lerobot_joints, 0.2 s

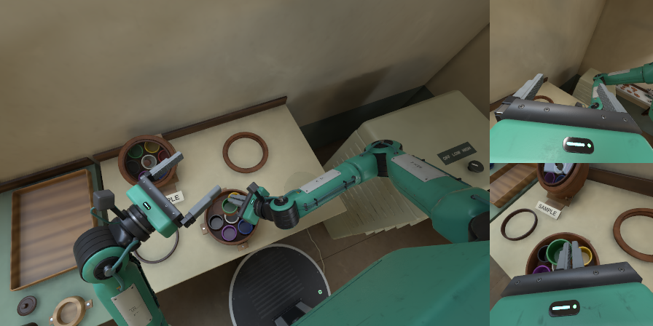R joints 41 29 -87 121 -3 -66 -115, 460 32 129, 65 43 -62, 56 -83 0, 5. L joints 15 19 1 133 -92 72 -21, 468 109 443, 29 -96 -7, -95 -29 13, 110. Torso joints 787. Camera 279 116 871, 34 -23 -91, -50 -86 3
{"right_j1.pos": 40.8, "right_j2.pos": 29.4, "right_j3.pos": -87.4, "right_j4.pos": 121.2, "right_j5.pos": -3.3, "right_j6.pos": -65.8, "right_j7.pos": -115.4, "right_grip.pos": 5, "left_j1.pos": 15.3, "left_j2.pos": 19.3, "left_j3.pos": 0.7, "left_j4.pos": 132.8, "left_j5.pos": -92.0, "left_j6.pos": 72.4, "left_j7.pos": -20.9, "left_grip.pos": 100, "t1.pos": 786.7}

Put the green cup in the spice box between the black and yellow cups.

{"right_j1.pos": 41.7, "right_j2.pos": 27.6, "right_j3.pos": -87.1, "right_j4.pos": 118.4, "right_j5.pos": -2.1, "right_j6.pos": -64.9, "right_j7.pos": -115.7, "right_grip.pos": 0, "left_j1.pos": 15.3, "left_j2.pos": 19.3, "left_j3.pos": 0.7, "left_j4.pos": 132.7, "left_j5.pos": -92.0, "left_j6.pos": 72.4, "left_j7.pos": -20.9, "left_grip.pos": 100, "t1.pos": 786.7}
